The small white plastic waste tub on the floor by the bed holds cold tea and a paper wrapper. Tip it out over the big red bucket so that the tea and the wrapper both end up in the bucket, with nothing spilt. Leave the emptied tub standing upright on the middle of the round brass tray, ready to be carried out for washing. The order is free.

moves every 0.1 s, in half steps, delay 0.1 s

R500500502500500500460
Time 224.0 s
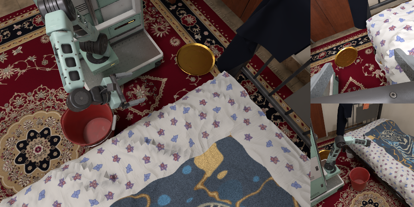C567 R485683345580542543544509411110e416638399

R504504506498500500460
R509510512496502502460
R517518525492502504460
R528528539490504506465
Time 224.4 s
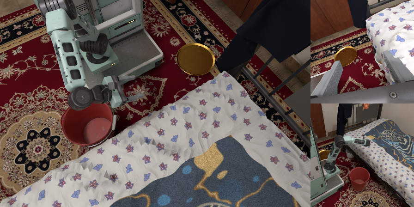C567 R486684347580543542543508410070e416637401

R541538552484506509500
R549548566481506511500
R558558577477508513500
R562566587475508515500
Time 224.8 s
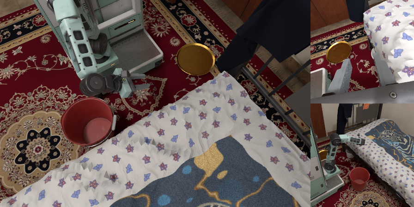C567 R495692358578552534540500408040e420634411

R564570587473510517500
R566574583473510517500
R566580573475508515500
R565588563477508513500
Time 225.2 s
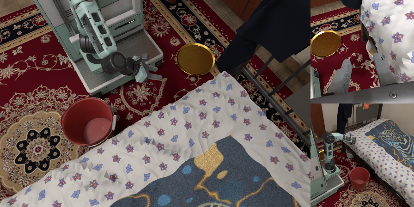C567 R508707376574565517534486407040e425631429

R565596553479508513500
R562604543479508513500
R556600531483506511500
R545586520486506507500
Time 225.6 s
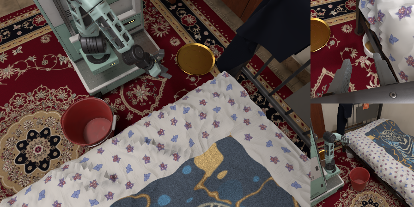C567 R521727386568573503531475408040e427632427

R539574514488504505500e520520409
R533572512490504506500e508534379
R523562511492502508500e484556343
R514538507494502504500e468566347
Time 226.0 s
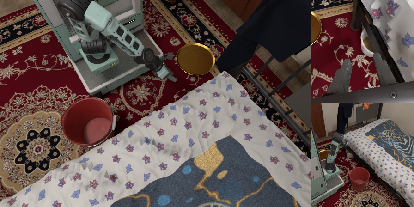C567 R529742389564577496530470409040e431636405

R514522503e483552399
R514522505496502500500
R514528507496502502500
R514528505494502502500
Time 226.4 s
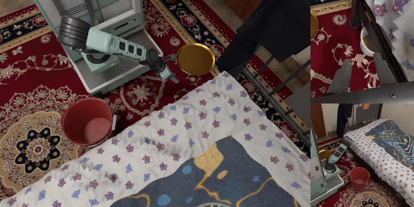C567 R531746390563577494530468410040e429648381

R514530505
R512528507496502502500
R518542509494502502500
R537574514488504507500
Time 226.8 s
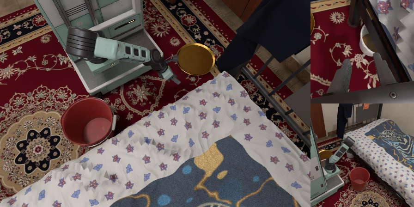C567 R534752391562578491529466411040e435653375

R553606519484506509500
R561618521483506511500
R559616517483506511500e628596488
R555606509482506509500
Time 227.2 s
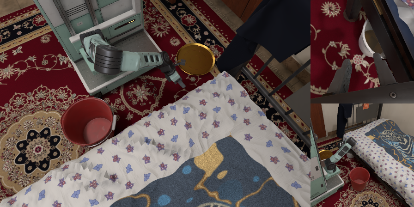C567 R545773395556580480528458414040e457669368

R548592504484504507500
R540574500488504507500
R532556496492504504500
R522538495494502502500
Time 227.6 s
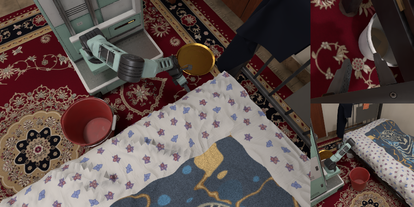C567 R554791396551580470528451417040e477687369

R514524493496500502500
hold
hold
hold
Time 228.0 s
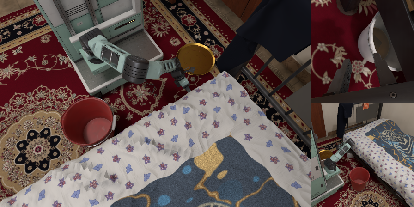C567 R557795395550580468528450418040e481691370

R506506494
R511516487496500498500
R521528477494502498500
R529538471494502498500
R536548462492502498500
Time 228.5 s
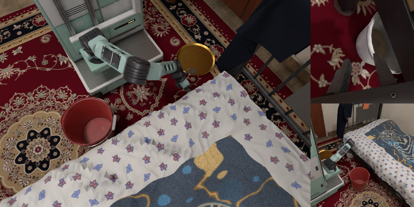C567 R559798392551579466528448419040e483694370

R540556460492500500500
R540556464
R535550470498500498500
R527540479
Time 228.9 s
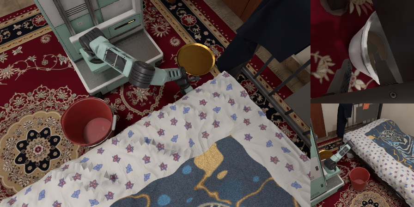C567 R567808384550578463527445421040e488704371

R521530485
R513522489
R508514494
hold
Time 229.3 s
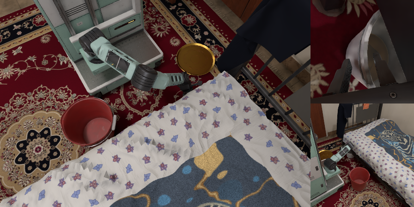C567 R572815381551577462526444421040e490711371

hold
hold
R500500500500500500460
hold
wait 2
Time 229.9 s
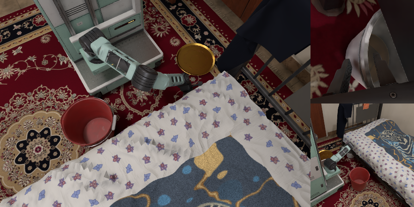C567 R572816381551577462527444421030e490712371

hold
hold
R498498504502500502500
R494496510512500503500
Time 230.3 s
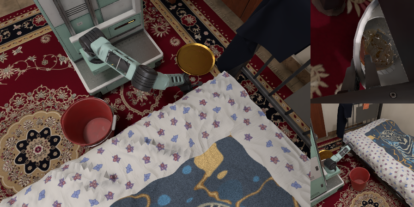C567 R572816381551578463527445421010e490712371

R491492516520500507500
R487492523526500509500
R484490533528500509500
R480488539530500509500e477482483
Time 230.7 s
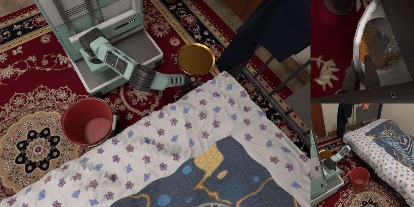C567 R570814385546586476530460413010e488709370

R474488547528500509500e479484485
R471490556522500507500e486482493
R463494566514500505500
R458500574
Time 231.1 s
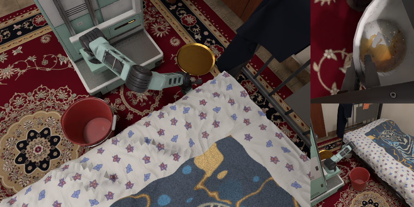C567 R565812393541591491531476408010e484706367

R454502580
R454502580
R456500578
R458498574
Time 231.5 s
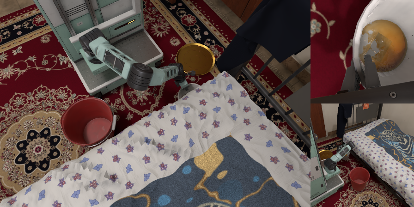C567 R556812409540591493532479407010e485704369

R463490564
R469476554e504484510
R478464541
R481460531
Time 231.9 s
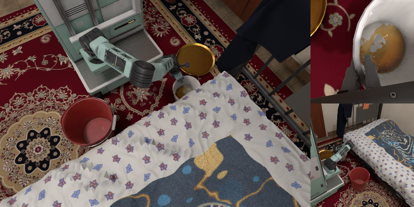C567 R547809423540591493531480407010e488703371

R489464521
R493472512
R496484508
R498494504
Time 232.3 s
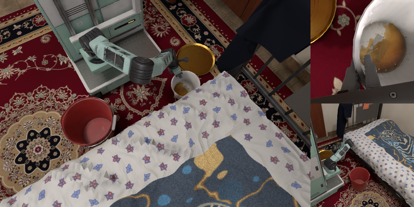C567 R545802427540591493532480407010e487698373

hold
hold
hold
hold
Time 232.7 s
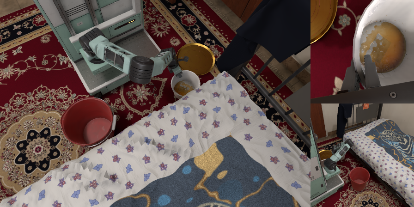C567 R545802427540592494532480407010e487697373

hold
R500500500498500498500
hold
hold
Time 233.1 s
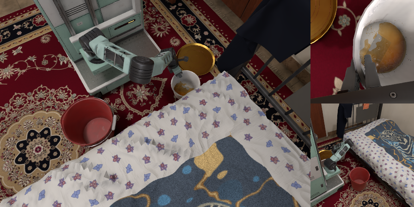C567 R545802427540591493531479407010e487697373

hold
hold
hold
hold
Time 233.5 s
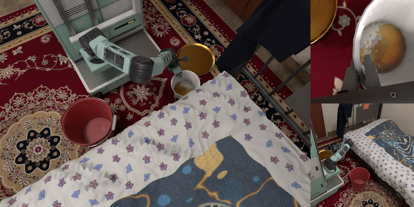C567 R545802427540591493531479407010e487697373

hold
hold
hold
hold
